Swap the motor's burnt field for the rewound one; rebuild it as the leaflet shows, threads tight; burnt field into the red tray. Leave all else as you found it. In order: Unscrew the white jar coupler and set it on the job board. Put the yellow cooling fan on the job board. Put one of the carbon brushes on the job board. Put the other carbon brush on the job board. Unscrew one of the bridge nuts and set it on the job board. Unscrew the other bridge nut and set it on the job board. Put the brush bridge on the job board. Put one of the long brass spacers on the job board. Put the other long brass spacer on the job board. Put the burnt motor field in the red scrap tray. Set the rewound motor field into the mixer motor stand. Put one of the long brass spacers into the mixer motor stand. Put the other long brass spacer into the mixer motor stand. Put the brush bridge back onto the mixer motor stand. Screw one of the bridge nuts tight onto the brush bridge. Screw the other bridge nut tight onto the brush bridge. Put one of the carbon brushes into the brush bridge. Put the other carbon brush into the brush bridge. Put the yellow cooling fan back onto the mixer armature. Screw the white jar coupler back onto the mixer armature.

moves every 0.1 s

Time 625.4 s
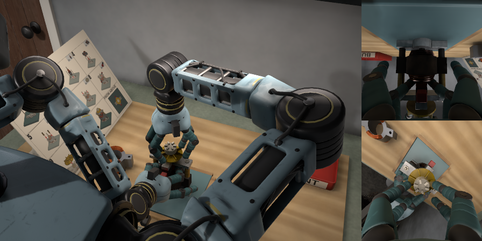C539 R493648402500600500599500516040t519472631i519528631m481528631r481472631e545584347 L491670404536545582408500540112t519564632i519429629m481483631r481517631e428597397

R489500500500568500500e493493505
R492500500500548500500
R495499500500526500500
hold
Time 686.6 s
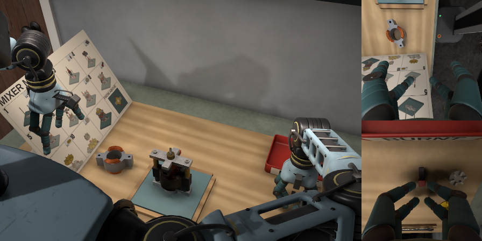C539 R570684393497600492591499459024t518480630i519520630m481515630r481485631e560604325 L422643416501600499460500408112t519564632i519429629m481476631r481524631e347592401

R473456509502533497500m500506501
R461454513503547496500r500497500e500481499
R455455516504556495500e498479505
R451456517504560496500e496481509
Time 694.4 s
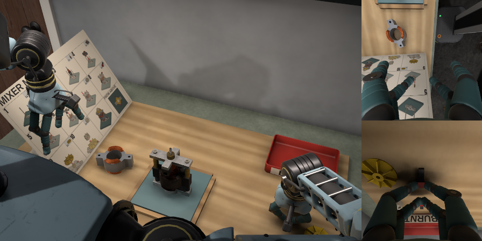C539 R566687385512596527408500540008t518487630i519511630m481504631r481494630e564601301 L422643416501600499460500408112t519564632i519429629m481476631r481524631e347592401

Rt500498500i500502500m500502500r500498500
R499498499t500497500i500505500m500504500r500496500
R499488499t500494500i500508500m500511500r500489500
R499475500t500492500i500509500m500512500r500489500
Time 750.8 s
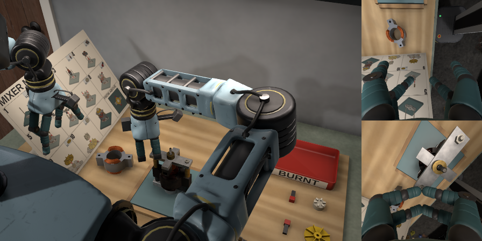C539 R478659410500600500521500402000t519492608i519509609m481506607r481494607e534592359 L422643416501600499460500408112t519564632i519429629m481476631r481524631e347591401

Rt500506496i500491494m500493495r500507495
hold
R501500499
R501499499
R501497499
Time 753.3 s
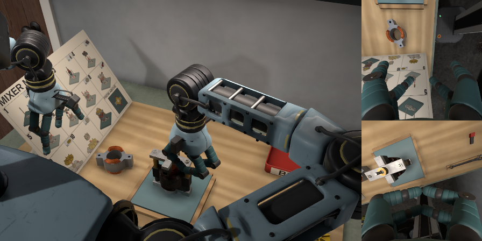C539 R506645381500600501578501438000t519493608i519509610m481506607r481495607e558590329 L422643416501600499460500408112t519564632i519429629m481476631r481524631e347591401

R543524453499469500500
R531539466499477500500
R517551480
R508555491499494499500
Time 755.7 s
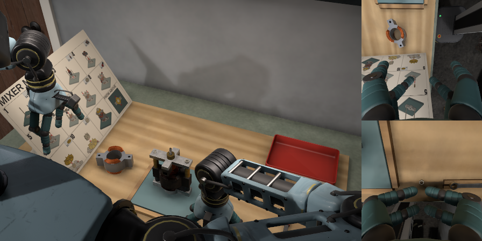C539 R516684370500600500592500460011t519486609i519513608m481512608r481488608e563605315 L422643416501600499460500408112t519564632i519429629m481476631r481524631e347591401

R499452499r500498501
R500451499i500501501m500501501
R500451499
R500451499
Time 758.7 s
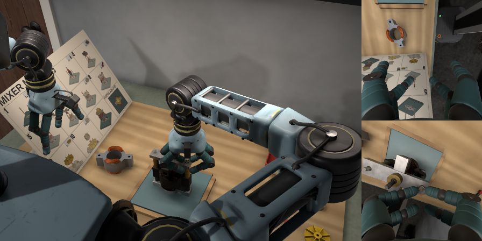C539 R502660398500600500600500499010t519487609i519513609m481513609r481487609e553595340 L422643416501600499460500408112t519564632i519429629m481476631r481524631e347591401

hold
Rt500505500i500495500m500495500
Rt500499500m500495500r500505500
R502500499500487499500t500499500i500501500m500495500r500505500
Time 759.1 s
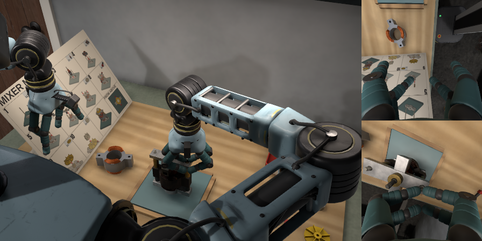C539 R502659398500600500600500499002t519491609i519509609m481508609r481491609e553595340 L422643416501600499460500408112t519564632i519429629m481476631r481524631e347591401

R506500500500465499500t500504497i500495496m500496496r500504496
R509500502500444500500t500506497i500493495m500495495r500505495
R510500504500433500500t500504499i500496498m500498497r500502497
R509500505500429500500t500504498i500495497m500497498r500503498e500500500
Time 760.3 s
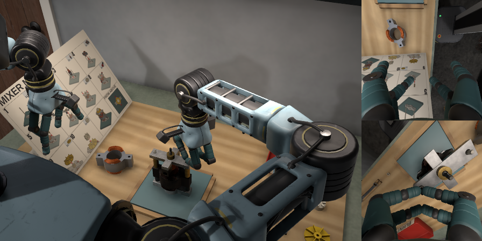C539 R506659404499600500456500590000t519492609i519508609m481506608r481494608e551596342 L422643416501600499460500408112t519564632i519429629m481476631r481524631e347591401

Rt500507495i500490492m500492494r500508494
hold
Rt500508494i500489491m500491493r500509493
Rt500506496i500491494m500493495r500507495
R501501499t500502498i500497498m500498498r500502498
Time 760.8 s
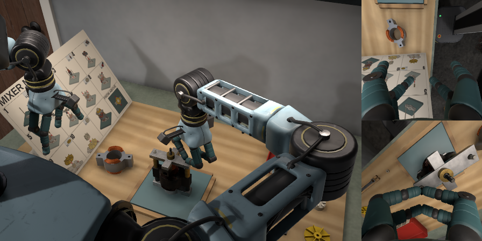C539 R506659405499600500448499585000t519492609i519508609m481505608r481494607e551597343 L422643416501600499460500408112t519564632i519429629m481476631r481524631e347591401

R501501499500505500500t500499500i500501500m500501500r500499500
R503502496500524500500t500496500i500504500m500503500r500497500
R503501492500547500500t500495500i500505500m500504500r500496500e502497497
R502501489500563500500e504496494
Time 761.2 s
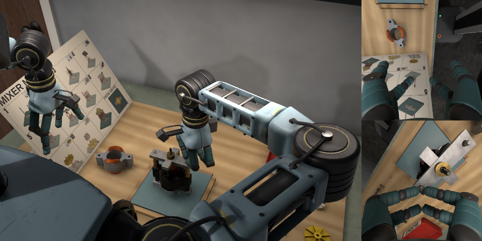C539 R507660403500600500478500597008t519488609i519512609m481509608r481491608e552597342 L422643416501600499460500408112t519564632i519429629m481476631r481524631e347591401

R500499487500570500500
R498499487500572500500m500503500r500497500
R496499488500573500500m500503501r500497501
R493500489500573500500
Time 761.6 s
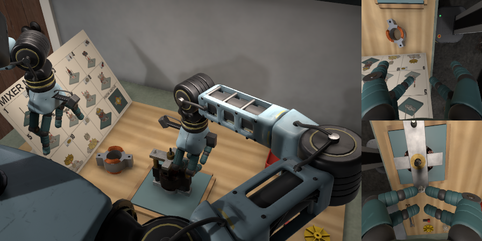C539 R507660400500600500548500588011t519487609i519513609m481511608r481488608e553596340 L422643416501600499460500408112t519564632i519429629m481476631r481524631e347591401

R492500491500573500500e499497501
R490500493500573500500
R490499495500569500500
R492499496500550500500
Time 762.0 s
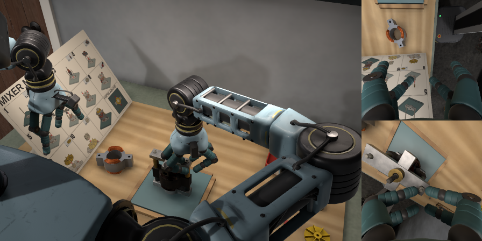C539 R504660398501600500597499522011t519487609i519513609m481512609r481487609e553595340 L422643416501600499460500408112t519564632i519429629m481476631r481524631e347591401

hold
hold
hold
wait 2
Rt500505500i500495500m500495500r500505500
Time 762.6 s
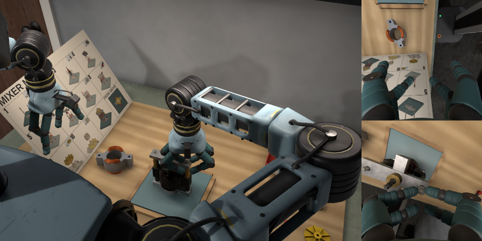C539 R502660397501600500600499499011t519487609i519513609m481512609r481487609e553595340 L422643416501600499460500408112t519564632i519429629m481476631r481524631e347591401

hold
Rm500495500
Rt500499500i500495500m500495500r500505500
R500500499t500501500i500499500m500499500r500501500
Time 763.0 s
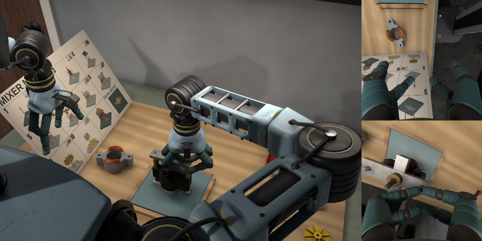C539 R502660397501600500600499499002t519490609i519509609m481507609r481492609e553595340 L422643416501600499460500408112t519564632i519429629m481476631r481524631e347591401

Rt500503498i500497497m500497497r500503497
R501500500500488500500i500498498r500502497
R505500500500465500500i500497498r500503498
R509500502500444500500i500496498m500497498r500503498
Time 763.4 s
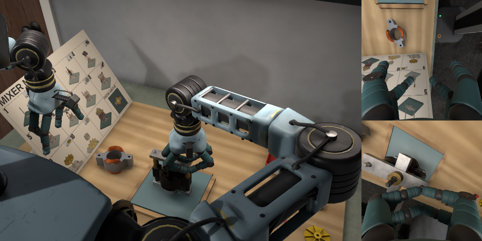C539 R503660398501600500599499513001t519492608i519508608m481506608r481493608e553595340 L422643416501600499460500408112t519564632i519429629m481476631r481524631e347591401

R510500504500433500500t500503499i500495497m500496498r500504498
R509500506500429500500e500500500
R508500508500427500500t500504498i500494496m500495497r500505497e498500503
R506500509500427500500e496499506
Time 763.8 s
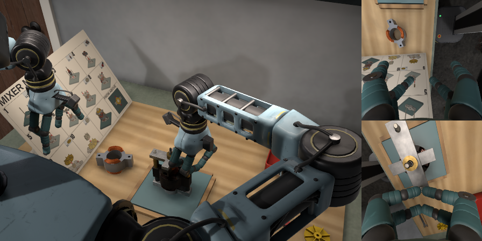C539 R506659399500600500560500580001t519491609i519508608m481506608r481494608e553596339 L422642416501600499460500408112t519564632i519429629m481476631r481524631e347591401

R503500510500427500500t500505497i500493495m500494496r500506496
R501500511500427499500i500492494m500494495
R498500511500427499500t500506496i500491494m500493495r500507495
R497500508500440499500
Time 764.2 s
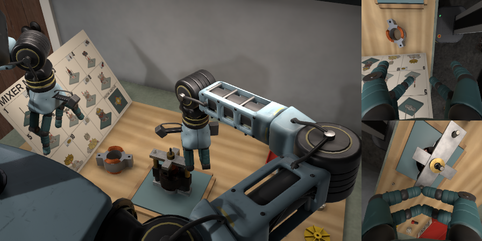C539 R507659403500600500479500598000t519492609i519508608m481505608r481494607e552596342 L422643416501600499460500408112t519564632i519429629m481476631r481524631e347591401

R498501505500462500500i500490493m500492494r500508494
hold
Rt500507495m500491493
hold
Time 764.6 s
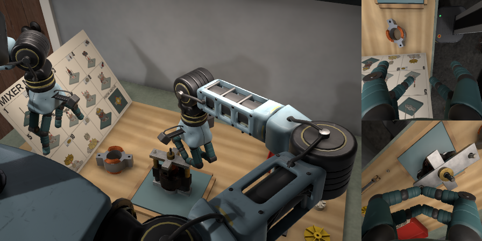C539 R506659405500600500448500585000t519491609i519508608m481505608r481494607e551596343 L422643416501600499460500408112t519564632i519429629m481476631r481524631e347591401

hold
Rt500505496i500492494m500494495r500506495
R500501498500505500500t500502499i500497499m500498499r500502499
R502501495500524500500t500499500i500501500m500501500r500499500
R503501492500547500500t500497500i500504500m500503500r500497500e504497494
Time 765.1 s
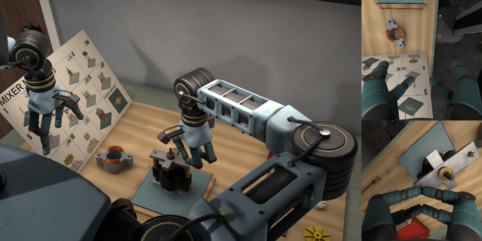C539 R507659404500600500454500589001t519491608i519508608m481506608r481494608e551596343 L422643416501600499460500408112t519564632i519429629m481476631r481524631e347591401

R502500489500563499500t500495500i500505500m500504499r500496499
R500500487500571499500
R497499487500573500500i500502500m500502500r500498500
R496499488500573500500t500500501m500503501r500497501
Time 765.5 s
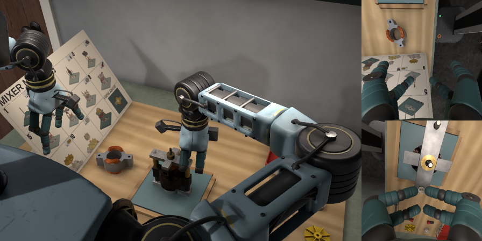C539 R507660401500600500529500596010t519487608i519513608m481510607r481490607e553596340 L422643416501600499460500408112t519564632i519429629m481476631r481524631e347591401

R494499489500573500500m500503501
R492500491500573500500i500500501m500503501r500498501e499498501
R490500493500573500500e497496504
R489500495500569500500r500499501
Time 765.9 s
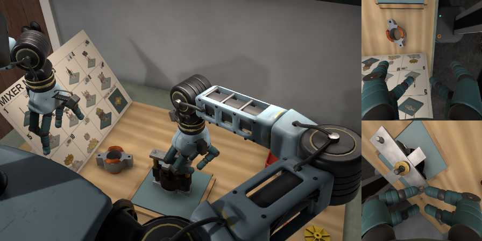C539 R504660398500600500591500542010t519487609i519513609m481512608r481488608e553595340 L422643416501600499460500408112t519564632i519429629m481476631r481524631e347591401

R492499496500550500500
hold
hold
R500500499
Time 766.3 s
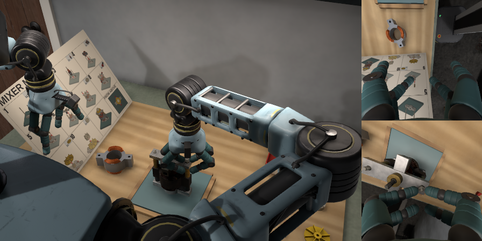C539 R502660397500600500600500499010t519487609i519513609m481513608r481487609e553595341 L422643416501600499460500408112t519564632i519429629m481476631r481524631e347591401

hold
hold
hold
Rt500505500i500495500m500496501r500505500
hold
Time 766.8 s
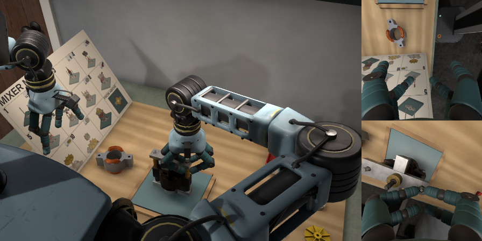C539 R502660398500600500600500499008t519488609i519512609m481512609r481488609e553595341 L422643416501600499460500408112t519564632i519429629m481476631r481524631e347591401

Rt500505500i500495500m500495500r500505500
Rt500499499i500500499m500495500r500505500
Rm500495500r500504500
Rt500503498i500496497m500497497r500503497
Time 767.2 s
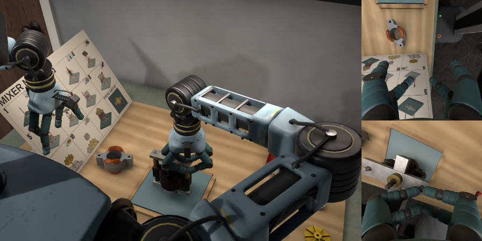C539 R502660398500600500600500499004t519490609i519509608m481507610r481494610e553595341 L422643416501600499460500408112t519564632i519429629m481476631r481524631e347591401

R500500499500496500500
R503500499500477500500
R507500500500454500500i500496498
R510500502500437500500t500503498i500495497m500497498r500503498
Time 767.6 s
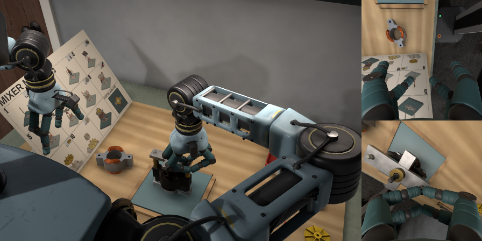C539 R504659398500600500595500530001t519492609i519509608m481507608r481494607e553595340 L422643416501600499460500408112t519564632i519429629m481476631r481524631e347591401

R510500505500430500500i500494497
R509500507500428500500t500504497i500493496m500496497r500504497
R507500509500427500500e498500503
R505500510501427500500e497499504
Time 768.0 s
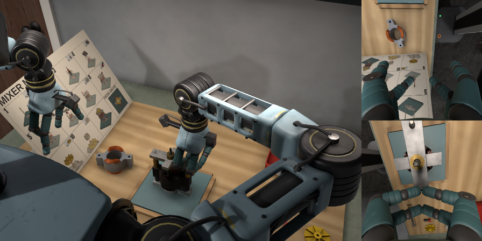C539 R507659400500600500541500591001t519492609i519508608m481506607r481494607e553596340 L422643416501600499460500408112t519564632i519429629m481476631r481524631e347591401

R503500511501427500500t500505496i500492494m500495496r500505496e495499507
R500500511500427500500e494501509
R498500510500431499500t500506496i500491494m500494496r500506496e494501509
R498500507500450500500i500490493m500493495r500507495
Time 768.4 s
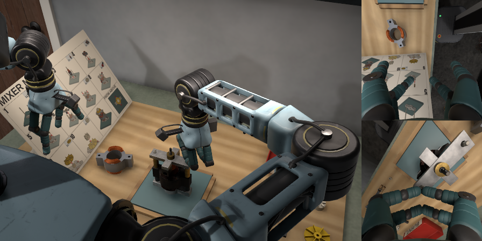C539 R507659404500600500461500592000t519492609i519508608m481506607r481495607e552596342 L422642416501600499460500408112t519564632i519429629m481476631r481524631e347591401

R499500503501473500500
Rt500507495i500489492m500492495r500507495
hold
hold
hold
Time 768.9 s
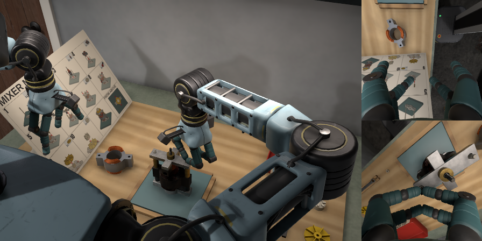C539 R506659405500600500448500585000t519492609i519508609m481506607r481495607e551596343 L422643416501600499460500408112t519564632i519429629m481476631r481524631e347591401

Rt500504497i500494496m500496497r500504497
R501500499500504500500t500501500i500501500m500500499r500500499
R502500496500524500500t500498500i500502500m500502500r500498500
R502501492500546500500t500495500i500505500m500504500r500496500
R502501489500563500500i500504500
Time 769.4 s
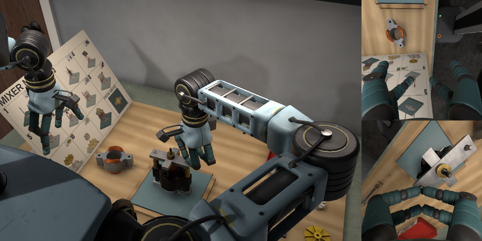C539 R507659404500600500469500595004t519490609i519510608m481508608r481492607e552596342 L422643416501600499460500408112t519564632i519429629m481476631r481524631e347591401

R500500487500570500500e503497495
R498499487500572500500t500499500m500502500r500497500
R495499488500573500500m500503501r500497501
R493499489500573500500
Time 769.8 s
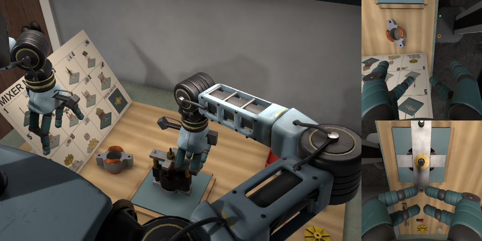C539 R506660400500600500548499587010t519487609i519513608m481511608r481489607e553595340 L422643416501600499460500408112t519564632i519429629m481476631r481524631e347591401

R492500491500573500500m500502501r500498501
R490500493500573500500r500499501e498498503
R490500495500569501500i500500501r500499501e497497504
R492499497500549500500
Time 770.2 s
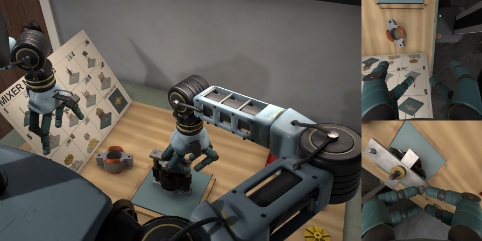C539 R503660398500600500598500522010t519487609i519513609m481512608r481487609e553595340 L422643416501600499460500408112t519564632i519429629m481476631r481524631e347591401

R496499498500527500500
hold
hold
hold
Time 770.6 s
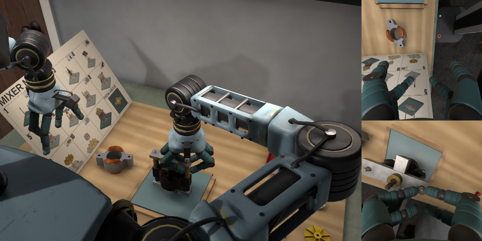C539 R502660398500600500600500499010t519487609i519513609m481513608r481487609e552595341 L422643416501600499460500408112t519564632i519429629m481476631r481524631e347591401

hold
Rt500505500i500495499m500496500r500505500
hold
Rt500505500i500495500m500496500r500505500
Rt500499500m500496500r500505500
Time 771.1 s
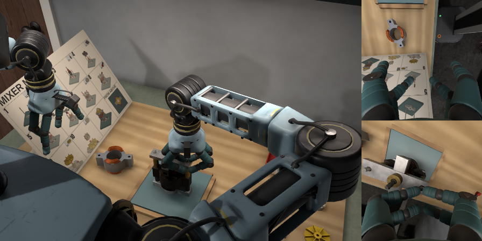C539 R502659398500600500600500499002t519491609i519509609m481509608r481491609e552594341 L422643416501600499460500408112t519564632i519429629m481476631r481524631e347591401

Ri500501500m500496500r500504500
Rt500501500i500499500m500500501r500500499
Rt500504498i500496497m500497497r500503497
Ri500496498
R502501499500487500500
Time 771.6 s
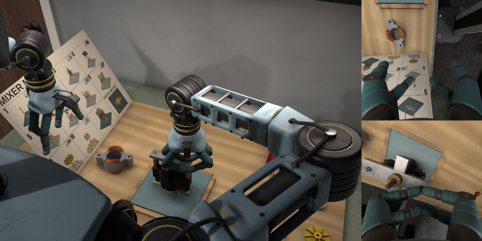C539 R502659398500600500600500499001t519491608i519508608m481507608r481494608e552594341 L422643416501600499460500408112t519564632i519429629m481476631r481524631e347591401

R505501500500465500500i500495497m500497498r500503498
R508501501500444500500t500504498r500504497
R510501503500432500500i500494496m500496497
R509501505500428500500
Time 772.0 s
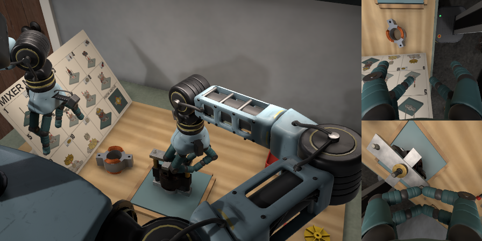C539 R505659398500600500587500548000t519491608i519508608m481507608r481494608e553595340 L422643416501600499460500408112t519564632i519429629m481476631r481524631e347591401

R508501507499427500500t500505497i500493495m500495496r500505496e498500503
R506501509499426500500
R504501510500426500500i500491495m500494496r500506496
R501501511500426500500t500506496i500491493r500507495
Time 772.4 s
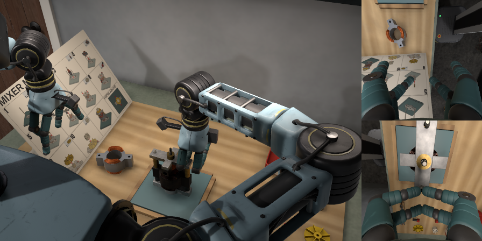C539 R507659401500600500532500595000t519491608i519508608m481506607r481495607e553596340 L422643416501600499460500408112t519564632i519429629m481476631r481524631e347591401

R499501511500426500500i500490493m500493495
R498501508500439500500
R498501505501461500500t500507495i500489492m500492494r500508494
hold
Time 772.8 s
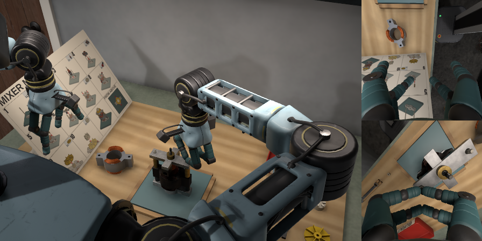C539 R506659404499600499452500588000t519491608i519508609m481506607r481495607e551597343 L422643416501600499460500408112t519564632i519429629m481476631r481524631e347591401

hold
hold
hold
Rt500505496i500492494m500494496r500506496
R501501498500505499500t500502499i500497498m500498499r500502499
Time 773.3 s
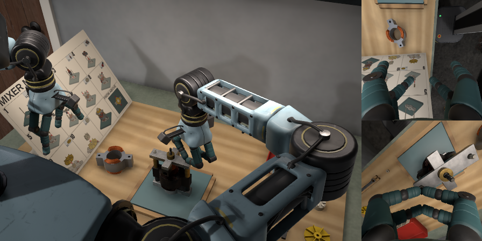C539 R506659405499600500448500585000t519491608i519508609m481506607r481495607e551597343 L422643416501600499460500408112t519564632i519429629m481476631r481524631e347591401

R502501495500524499500t500499500i500501500m500501500r500499500e501496498
R503501492500546500500t500497500i500504500m500503500r500497500
R502501489500563500500t500496500i500504500m500504499r500496499
R501500488500570500500
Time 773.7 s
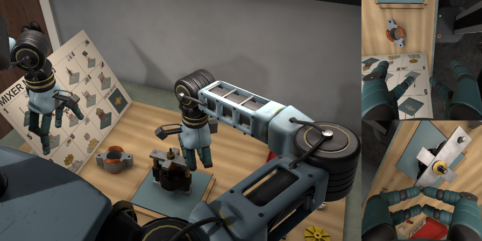C539 R507660403500600500487500599006t519489608i519511608m481509608r481492608e552596341 L422643416501600499460500408112t519564632i519429629m481476631r481524631e347592401

R498499487500572500500t500498500
R496499488500573500500m500502501r500497501
R493500489500573500500e502497497
R491500491500573500500t500500501i500501501m500502502r500497502e500496500
